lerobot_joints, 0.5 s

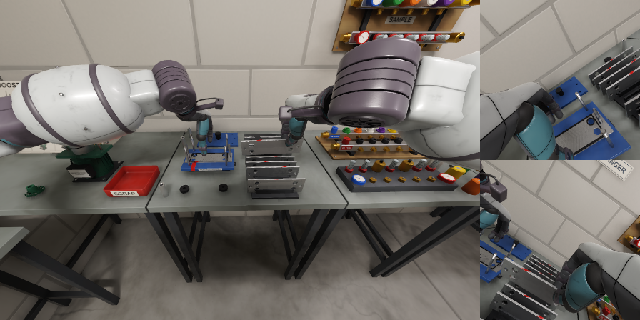R joints 130 58 -77 138 48 -89 78, 661 -150 1004, 32 0 -95, 95 0 32, 0, tips 22 48 153, 30 68 154, 5 67 154. L joints 127 46 -82 114 59 -82 67, 775 111 919, 1 -1 -100, -100 2 -1, 62, tips 21 -14 153, 30 -97 155, 5 -96 155. Torso joints 268. Base. Head -1 37. Camera 267 -2 1230, 79 -2 -61, -2 -100 0
{"right_j1.pos": 129.9, "right_j2.pos": 57.7, "right_j3.pos": -76.9, "right_j4.pos": 138.5, "right_j5.pos": 48.2, "right_j6.pos": -88.7, "right_j7.pos": 77.8, "right_grip.pos": 0, "right_thumb_x.pos": 21.7, "right_thumb_y.pos": 47.7, "right_thumb_z.pos": 153.0, "right_index_x.pos": 30.0, "right_index_y.pos": 67.7, "right_index_z.pos": 154.5, "right_middle_x.pos": 5.5, "right_middle_y.pos": 67.2, "right_middle_z.pos": 154.1, "left_j1.pos": 127.2, "left_j2.pos": 45.7, "left_j3.pos": -82.4, "left_j4.pos": 113.5, "left_j5.pos": 59.1, "left_j6.pos": -81.6, "left_j7.pos": 67.5, "left_grip.pos": 52, "left_thumb_x.pos": 21.5, "left_thumb_y.pos": -14.3, "left_thumb_z.pos": 153.1, "left_index_x.pos": 29.7, "left_index_y.pos": -97.1, "left_index_z.pos": 154.6, "left_middle_x.pos": 5.5, "left_middle_y.pos": -96.4, "left_middle_z.pos": 154.8, "t1.pos": 268.1, "forward.pos": 0.0, "left.pos": 0.0, "turn_left.pos": 0.0, "pan.pos": -1.4, "tilt.pos": 37.4}

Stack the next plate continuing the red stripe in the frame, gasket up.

{"right_j1.pos": 124.8, "right_j2.pos": 51.4, "right_j3.pos": -84.9, "right_j4.pos": 141.4, "right_j5.pos": 13.8, "right_j6.pos": -90.7, "right_j7.pos": 86.6, "right_grip.pos": 0, "right_thumb_x.pos": 22.7, "right_thumb_y.pos": 60.5, "right_thumb_z.pos": 148.8, "right_index_x.pos": 29.5, "right_index_y.pos": 60.4, "right_index_z.pos": 151.5, "right_middle_x.pos": 6.0, "right_middle_y.pos": 62.4, "right_middle_z.pos": 152.1, "left_j1.pos": 134.0, "left_j2.pos": 36.0, "left_j3.pos": -78.8, "left_j4.pos": 98.5, "left_j5.pos": 76.9, "left_j6.pos": -92.5, "left_j7.pos": 60.2, "left_grip.pos": 71, "left_thumb_x.pos": 21.4, "left_thumb_y.pos": -5.2, "left_thumb_z.pos": 153.2, "left_index_x.pos": 29.7, "left_index_y.pos": -110.1, "left_index_z.pos": 154.7, "left_middle_x.pos": 5.5, "left_middle_y.pos": -110.4, "left_middle_z.pos": 154.9, "t1.pos": 268.9, "forward.pos": 0.0, "left.pos": 0.1, "turn_left.pos": 0.0, "pan.pos": -1.5, "tilt.pos": 37.4}
